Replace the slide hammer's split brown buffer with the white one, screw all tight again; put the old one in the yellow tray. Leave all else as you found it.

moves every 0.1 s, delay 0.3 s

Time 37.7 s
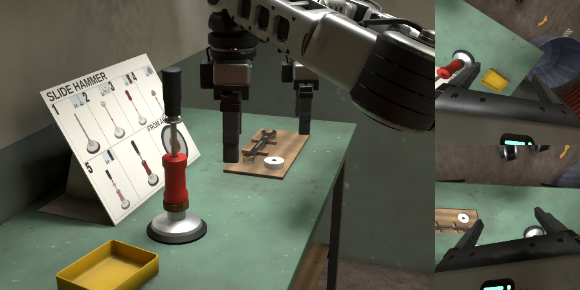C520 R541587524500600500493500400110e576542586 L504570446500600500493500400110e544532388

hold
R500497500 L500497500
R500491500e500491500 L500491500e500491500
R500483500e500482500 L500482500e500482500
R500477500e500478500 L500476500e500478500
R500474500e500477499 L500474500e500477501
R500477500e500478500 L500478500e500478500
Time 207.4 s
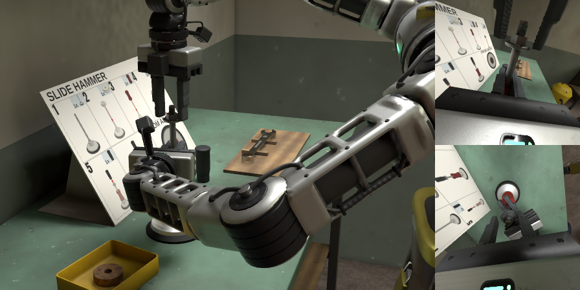C520 R477577505500600500585500447041e533515551 L479593512516503599599500484012e511577401

R499500500500452500500
R499501500500451500500
R499501501500450500500
R498501501500450500500
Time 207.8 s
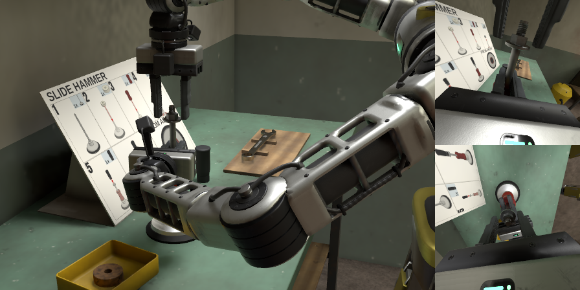C520 R477577505500600500600500495041e532517551 L479593512516503599599500484012e511577401

R499501500500451500500
R499501500500451500500
R499501500500450500500
R498501501500450500500
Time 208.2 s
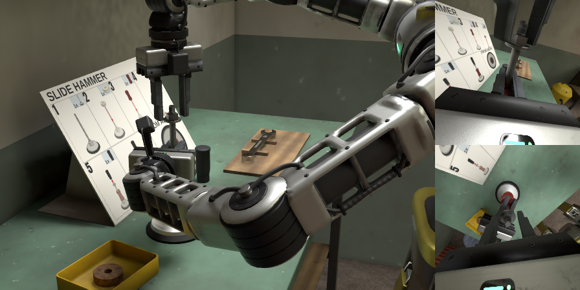C520 R477577505500600500576500565041e531520552 L479593512516503599599500484012e511577401

R498501501500451500500
R499501501500451500500e500501501
R499501500500450500500
R499500500500450500500
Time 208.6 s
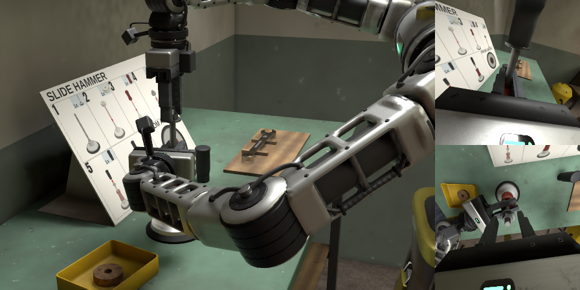C520 R477577505500600500519500598041e531522553 L479593512516503599599500484012e511577401

R499501500500451500500
R499501501500451500500
R499501501500450500500
R498501501500450500500
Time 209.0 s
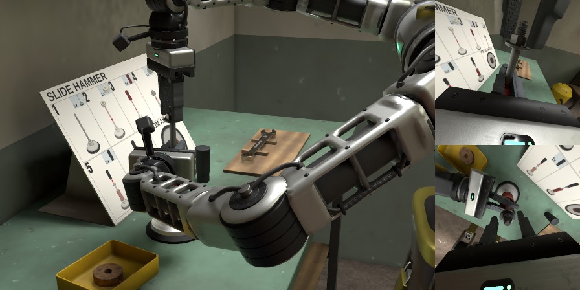C520 R477577505500600500439500579041e531524553 L479593512516503599599500484012e511577401

R499501500500450500500
R499501500500451500500
R499501501500451500500
R499501500500454499500
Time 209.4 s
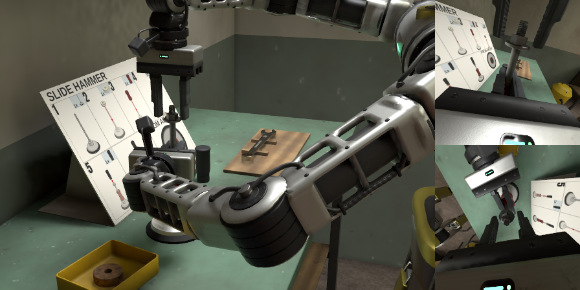C520 R477577505500600500403500524041e530525553 L479593512516503599599500484012e512577401

R499501500500471499500
R498501500500490500500
hold
hold
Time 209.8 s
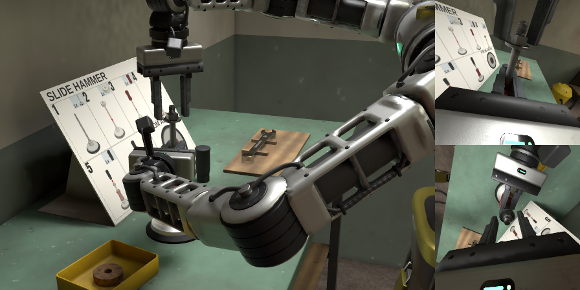C520 R477577505500600500410500456041e530527554 L479593512516503599599500484012e512577401

R499501501500500500467
hold
hold
hold
R498501500500504500500
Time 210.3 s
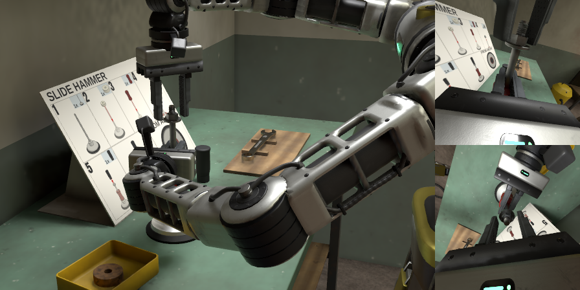C520 R477577505500600500412500453039e530527554 L479593512516503599599500484012e511577401

R498501500500523500500
R498502500500544500500
R498502500500553500500e501494499
R498502500500554500500
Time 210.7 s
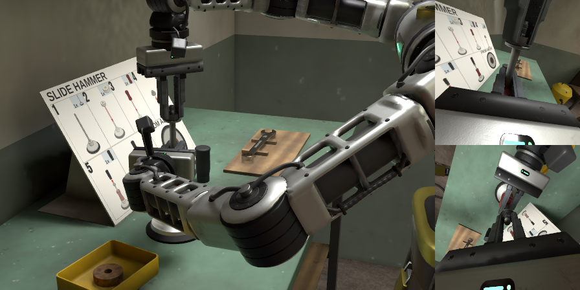C520 R477577505500600500409500459018e530527554 L479593512516503599599500484012e512577401

R498502500500554500500
R498502500499555500500
R497502500499555500500
R497502500500554500500
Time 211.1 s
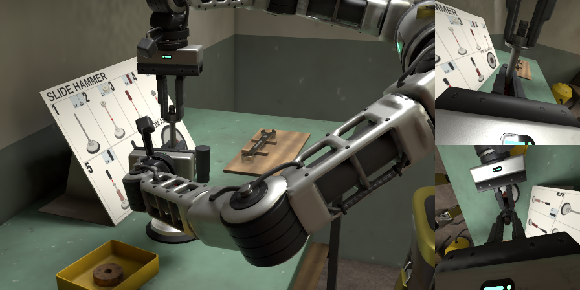C520 R478577505500600501406500535018e530525553 L479593512516503599599500484012e512577401

R497502500500555500500
R497502500500555500500
R497502500500554500500
R497502501500555500500e501494498
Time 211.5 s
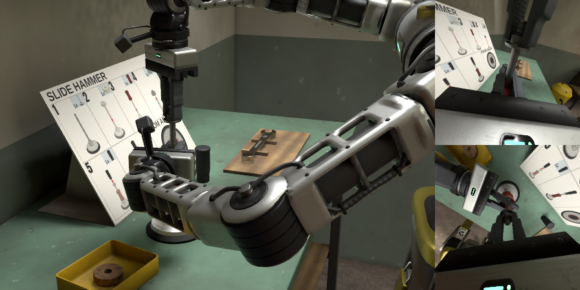C520 R478577505500600500453500588018e531524553 L479593512516503599599500484012e512577401

R497502501500555500500
R497502501500555500500
R497502501500555500500
R497502501500554500500
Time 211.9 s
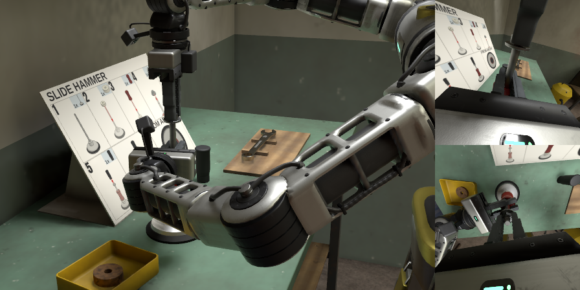C520 R478577504500600500543500590018e531521552 L479593512516503599599500484012e511577401

R497502502500554500500
R497502502500551500500e502491497
R498502502500532500500
R498502502500512500500
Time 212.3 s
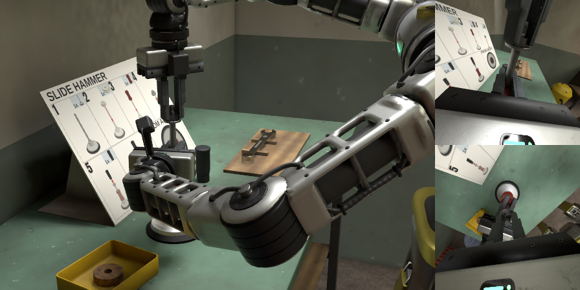C520 R478577504500600500595500530018e532519552 L479593512516503599599500484012e511577401

hold
hold
R498502501500502500527
hold
